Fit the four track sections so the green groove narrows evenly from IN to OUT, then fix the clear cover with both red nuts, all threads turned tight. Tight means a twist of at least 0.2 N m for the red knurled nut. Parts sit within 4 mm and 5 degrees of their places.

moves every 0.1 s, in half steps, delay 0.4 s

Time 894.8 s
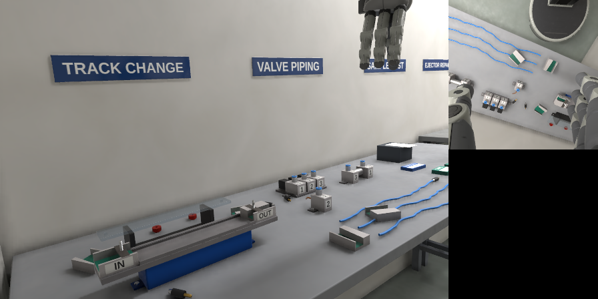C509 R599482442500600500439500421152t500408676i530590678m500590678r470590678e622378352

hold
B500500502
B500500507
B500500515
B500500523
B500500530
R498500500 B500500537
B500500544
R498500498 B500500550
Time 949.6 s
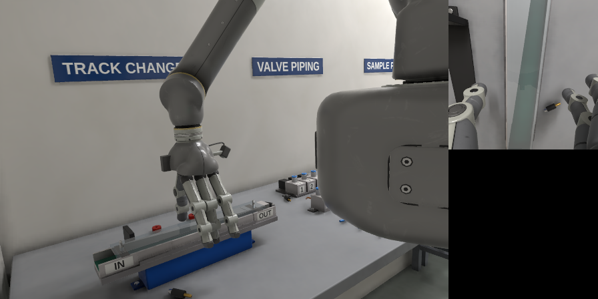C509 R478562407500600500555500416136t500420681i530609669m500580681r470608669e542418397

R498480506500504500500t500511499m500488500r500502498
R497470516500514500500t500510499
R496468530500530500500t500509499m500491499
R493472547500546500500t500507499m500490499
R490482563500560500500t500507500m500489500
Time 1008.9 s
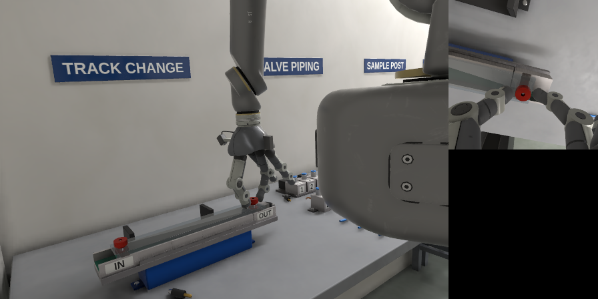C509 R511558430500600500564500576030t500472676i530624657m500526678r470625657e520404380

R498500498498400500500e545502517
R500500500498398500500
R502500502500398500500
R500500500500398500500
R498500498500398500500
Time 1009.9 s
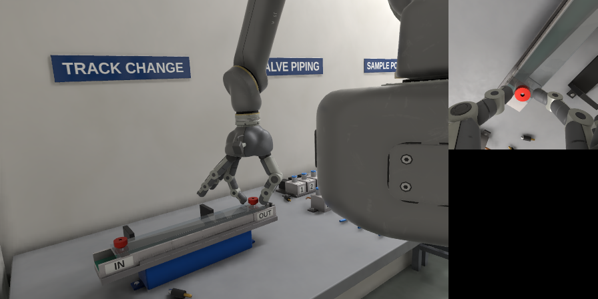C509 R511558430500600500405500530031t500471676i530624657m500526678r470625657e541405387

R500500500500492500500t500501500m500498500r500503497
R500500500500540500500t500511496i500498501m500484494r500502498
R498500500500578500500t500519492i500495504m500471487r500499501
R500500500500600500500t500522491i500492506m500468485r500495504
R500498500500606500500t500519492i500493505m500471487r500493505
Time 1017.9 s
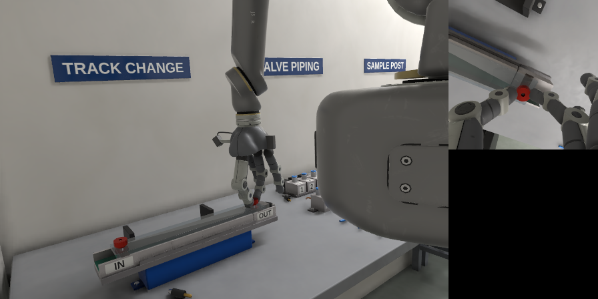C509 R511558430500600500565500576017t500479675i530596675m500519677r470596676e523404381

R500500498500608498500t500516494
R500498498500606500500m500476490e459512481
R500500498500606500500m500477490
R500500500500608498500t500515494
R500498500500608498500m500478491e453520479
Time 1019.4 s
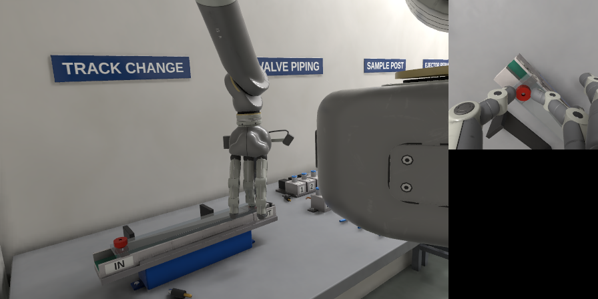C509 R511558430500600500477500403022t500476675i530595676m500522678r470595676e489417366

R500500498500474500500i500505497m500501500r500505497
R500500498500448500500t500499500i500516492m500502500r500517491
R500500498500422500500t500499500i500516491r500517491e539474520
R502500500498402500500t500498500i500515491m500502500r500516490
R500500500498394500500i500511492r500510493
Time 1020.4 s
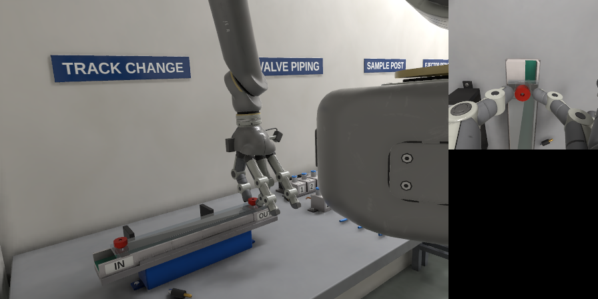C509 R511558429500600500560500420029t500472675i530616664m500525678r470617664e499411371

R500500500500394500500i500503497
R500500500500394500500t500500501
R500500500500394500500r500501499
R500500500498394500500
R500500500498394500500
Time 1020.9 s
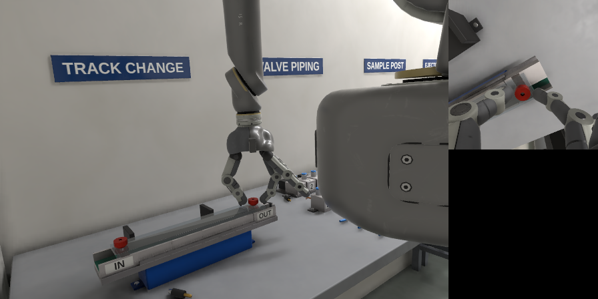C509 R512558430500600500599500511030t500472675i530622659m500525678r470623659e512406376

R500500500500394500500t500499500
R500500500500394500500
R500500500500394500500
R500502500500394500500
R500500500498394500500
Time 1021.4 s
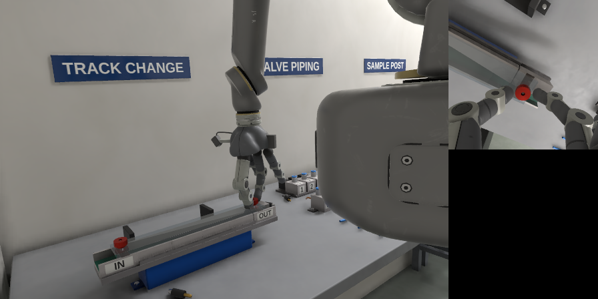C509 R511558430500600500542500591030t500472676i530624657m500525678r470624658e523404381

R500500498498394500500
R500500500500394500500
R500500500500394500500e545506515
R500500500500394500500t500501500
R500500500500394500500t500505499i500499501m500494499r500499501
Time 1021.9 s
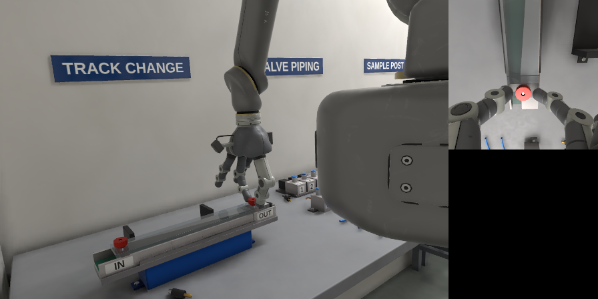C509 R511558430500600500444500583030t500471676i530624657m500525678r470624657e534404385

R500500500500398500500t500506498i500495505m500492498r500496504
R500500498498414500500t500503500i500501499m500499501r500501499
R500500500498440500500t500504499i500501499m500495499r500501499
R500500500500492500500t500514496i500498502m500479492r500499501
R500500500500540500500t500524490i500492506m500464482r500495504
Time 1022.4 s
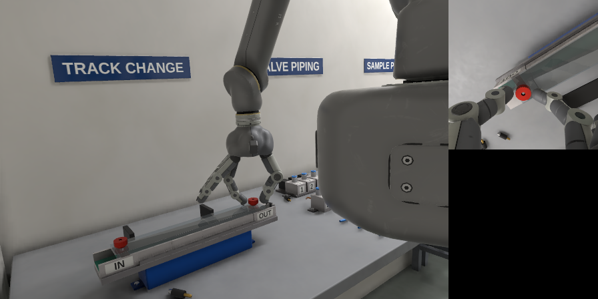C509 R511558430500600500401500485023t500475675i530623658m500521677r470623658e547406389

R500500500500578500500t500526488m500461479r500492506
R500500500500600500500i500492506m500462480r500491507
R500498500502606500500t500524490i500492505m500465482r500492506
R500498500502608500500t500522490i500492505m500466483r500492505
R500498502500608500500t500522491i500492505m500467484r500494504
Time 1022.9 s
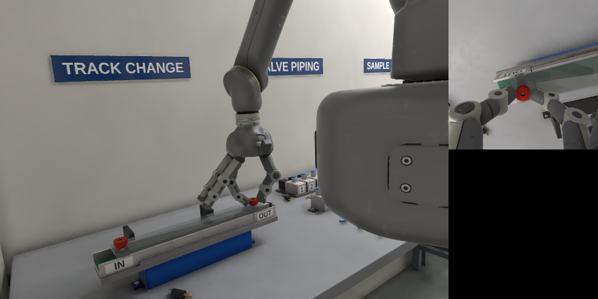C509 R511558430500600500402500482018t500478675i530618662m500520677r470619662e548406389

R500498502500608500500t500521491i500492505r500495503
R500498500500606500500t500521492i500492505m500468485r500494503
R500498500500606500500i500492504r500495503
R502500500500606500500t500520492i500492504r500496502
R502500500500608500500m500469486r500496502e467500488
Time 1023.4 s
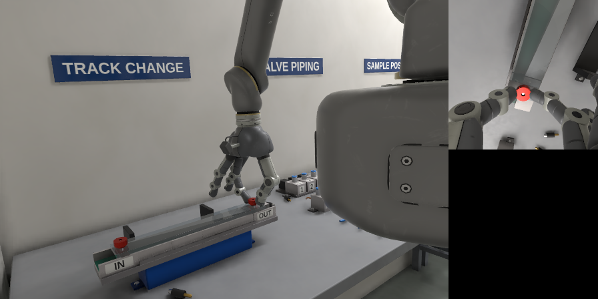C509 R511558430500600500434500575018t500478675i530607670m500520677r470607670e537404386

R502498500500608500500t500519492i500496502m500471487
R502500500500608500500r500497501
R500500500500606498500t500518493m500472488r500497501
R502498500500606498500m500473488r500497501
R502500500500606500500t500517493r500497501
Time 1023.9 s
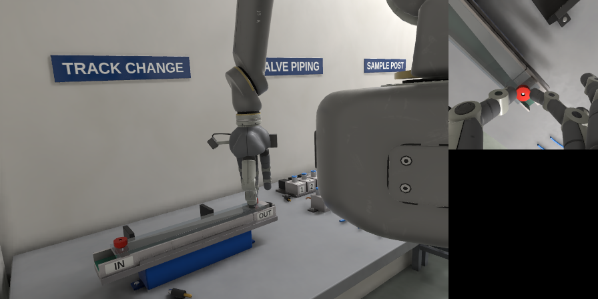C509 R511558430500600500530500595018t500478675i530596676m500520677r470600674e527404382

R502500500500606500500m500474489
R502498498500608500500m500475489e459508483
R500500498500606498500t500516494
R500500498500606498500m500476490
R500498498500606498500
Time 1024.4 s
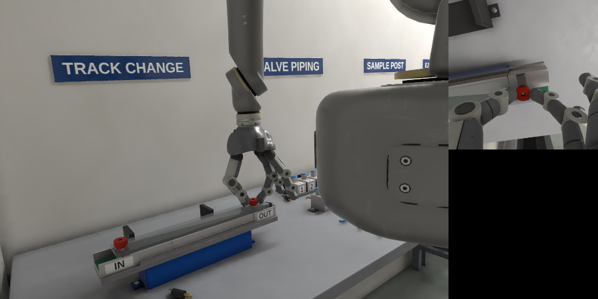C509 R511558430500600500597501523019t500478675i530595676m500519677r470595676e516405378

R500500498500608500500e457518479
R500500500502608500500
R500500500500606498500m500477490
R500500498500602498500t500512496m500482493e455526479
R500500500500586500500t500504499m500494498
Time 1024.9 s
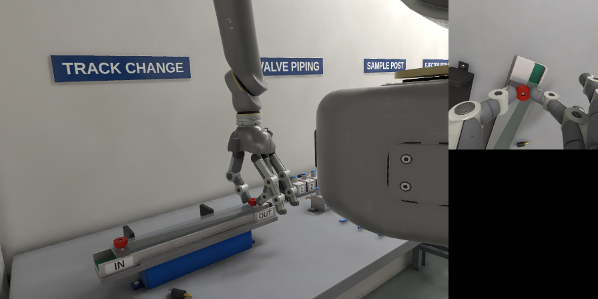C509 R511558430500600500570500428019t500478675i530595676m500520677r470595676e503409373

R502500500500566500500t500499500m500501500
R502500500500536500500t500497500m500502500
Rt500496500m500503500
hold
Rm500502500
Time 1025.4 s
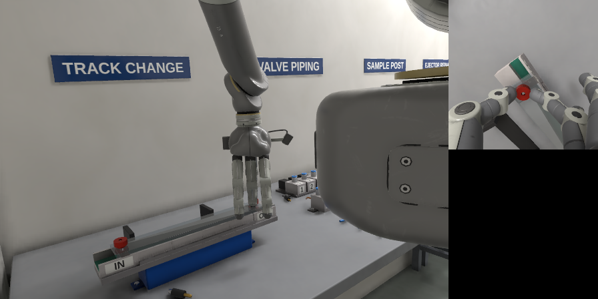C509 R512558430500600500485500401019t500478675i530595676m500520677r470595676e491415367

R500500498500494500500i500504498m500502500r500504498
R498500498500474500500t500499500i500516491m500502500r500515492
R500498500500448500500t500499500i500520489r500520489
R502500500500422500500t500499500i500517490r500517490
R500500500500402500500i500511492m500501500r500512492
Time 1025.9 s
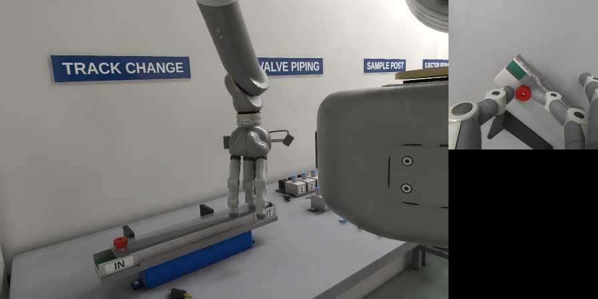C509 R512558430500600500476500403026t500474675i530595676m500523678r470595676e489416366

R500500500500394500500i500508493r500509493
R500498500500392500500i500506495e552474523
R500498500500392500500i500506496r500505496
R502500500500394500500r500503497
R500500500500394500500i500502498r500502498
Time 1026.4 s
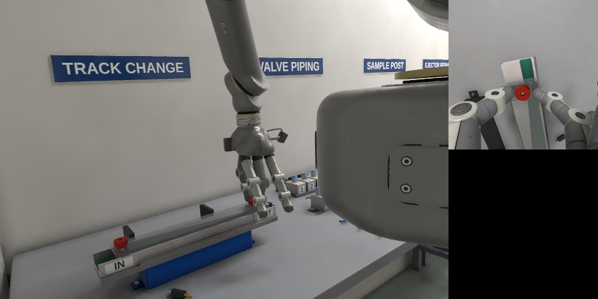C509 R511558430500600500542500409029t500472675i530617664m500525677r470617663e496412369

R500500500500394500500r500501499
R500498500500392500500t500499501i500503498r500503497
R500498500498392500500i500503497r500505496
R500500500498392500500i500503497
R500500500500394500500e551494521
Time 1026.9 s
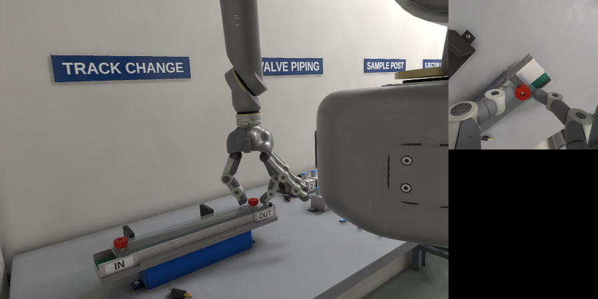C509 R511558430500600500600500500030t500472675i530621660m500525677r470621661e511406376

R500500500500394502500r500501499
R502500500500396502500t500501500
R500502500500414500500t500505499i500499501m500494499r500498502
R498502500500438500500t500511497i500493506m500486496r500495505
R500502500498466500500t500519493m500473490r500493506
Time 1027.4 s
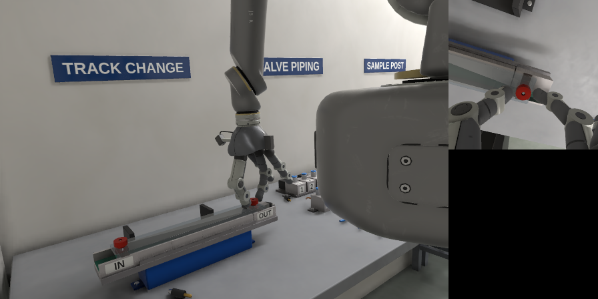C509 R511558430500600500559499581031t500471676i530624657m500525677r470625657e521404380

Rt500526488i500492506m500463481r500492507
Rt500526488i500492506m500463480r500492506
R500500498500506500500t500526488i500492506m500463480r500492506
R500500500500522500500t500526489i500492505r500492506
R500500500500542500500i500492505r500492505
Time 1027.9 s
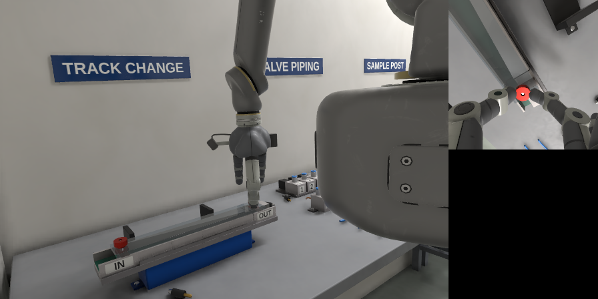C509 R511558430500600500502500600018t500478675i530618662m500519676r470619662e530404383

R500500500500562500500i500492505r500495503
R502500500500578500500i500492505
R502500500500584498500i500492504m500462480r500496502
R500500500500584498500i500495502r500495503
R500500500502582500500i500497501r500495503
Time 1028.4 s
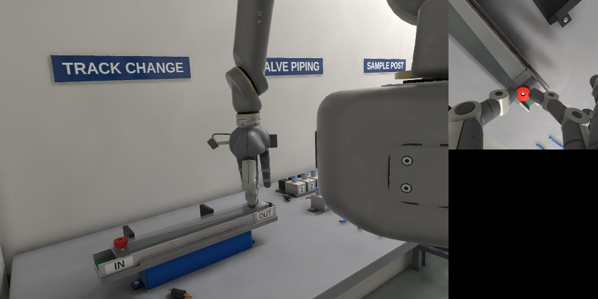C509 R511558430500600500525500597016t500479674i530607670m500518676r470607671e528404383

R500500500502582500500i500496501r500496502
R502500500500582500500
R500500500500582500500
R500500500500578498500r500498501
R502502500500570498500
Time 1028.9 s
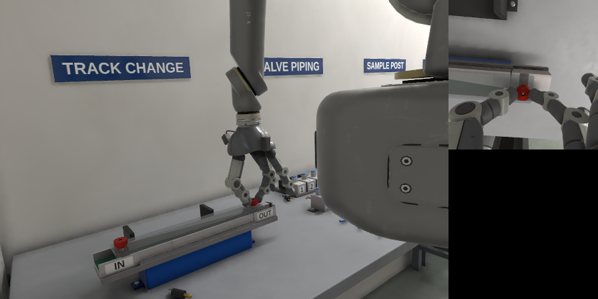C509 R511558430500600500586500550016t500479674i530598675m500518676r470602674e519404379

R500504500500558500500
R500504500500548500500
R500504498500540500500
R496510492498528498500t500518492i500501500m500470484r500499500
R496512492498514498500
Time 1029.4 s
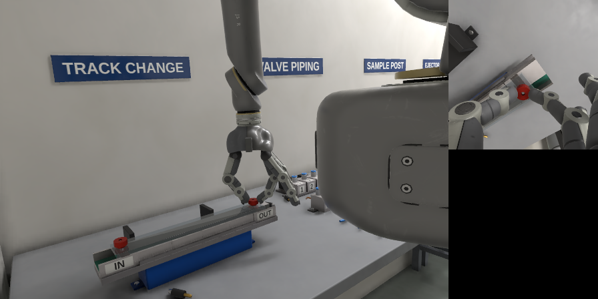C509 R511558430500600500598500482016t500479674i530594676m500519676r470598675e510406375

Rt500516492m500469483r500499500
Rt500515493m500470484r500498501
hold
Rm500471484r500499500
R494510494t500508496i500507497m500480490r500507496
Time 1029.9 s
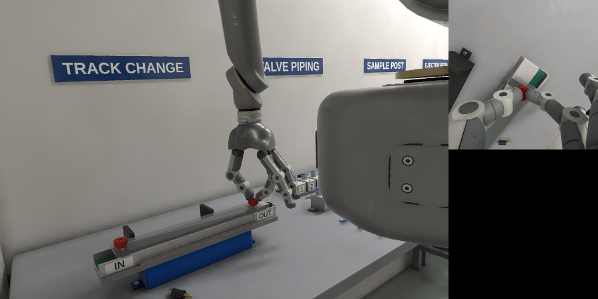C509 R512556431500600501590500456004t500487672i530595676m500514675r470597676e506407373

R494506492t500496502i500517491m500497499r500517491
R494498492498500500500t500483504i500522487m500514503r500522487
R494482494t500481504i500519487m500517503r500519487e507486492
R496456496t500480504i500514489m500519504r500512490
R502434500t500491501i500509493m500508501r500509493
R502426498t500497500m500502500
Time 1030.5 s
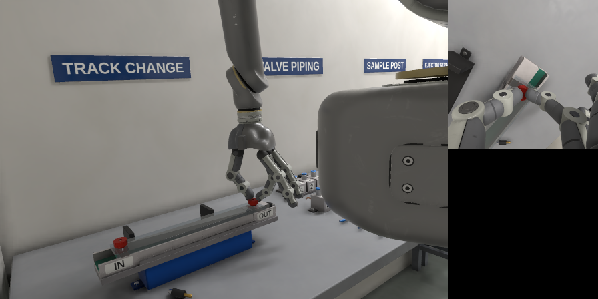C509 R512556430500600500590500456008t500484673i530610668m500515675r470610668e506407373

R500428498t500501500m500499500
R498446500m500499500
R500468502
R500486502i500502498
hold
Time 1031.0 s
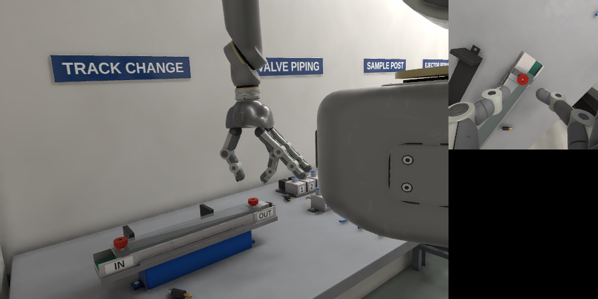C509 R512541429500600500590500456040t500467676i530624657m500531678r470625657e509399365

hold
hold
hold
hold
hold
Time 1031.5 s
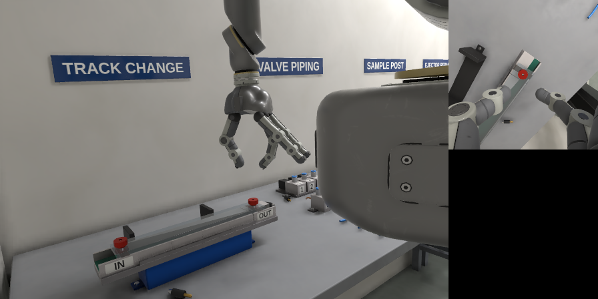C509 R512535430500600500590500456039t500468676i530623659m500530678r470625657e510395361

hold
hold
hold
hold
hold
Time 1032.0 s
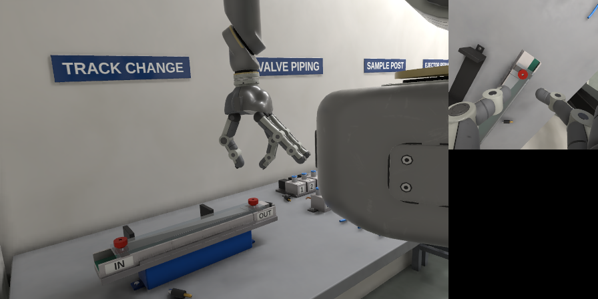C509 R512535430500600500590500456038t500468676i530623659m500530678r470625657e510395361

hold
hold
hold
hold
hold
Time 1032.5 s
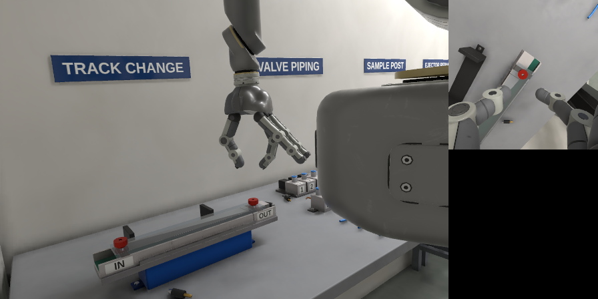C509 R512535430500600500590500456038t500468676i530623659m500530678r470625657e510395361

done
